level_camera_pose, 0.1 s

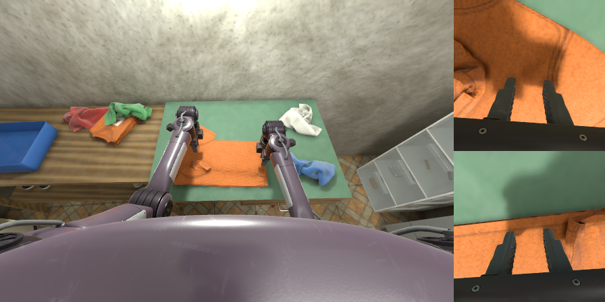R 169 705 355, -1 100 -9, -2 -9 -100, 32. L -151 706 426, 0 100 -9, 2 9 100, 32. Base. Head 0 60. Camera 741, 0 87 50, 100 0 0
R542676339499600491498491400032 L462677357500600491502509600032 B500500500 E500500

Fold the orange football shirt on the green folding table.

R542673343500600496498496400032 L462674359500600496502504600032
